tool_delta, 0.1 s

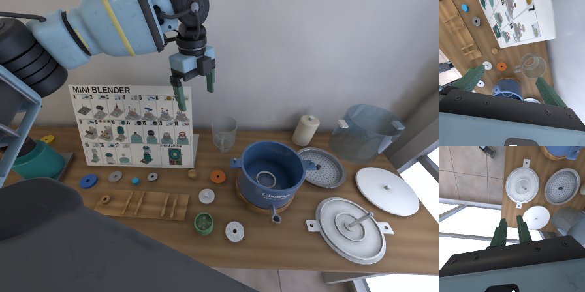R 444 222 111, 0 100 0, -32 0 95, 22. L -64 270 435, 0 100 -1, 60 1 80, 110. Base. Head 22 48. Camera 558, 0 74 67, 100 0 0

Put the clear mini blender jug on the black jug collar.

R500501500 L493527536 B500500500
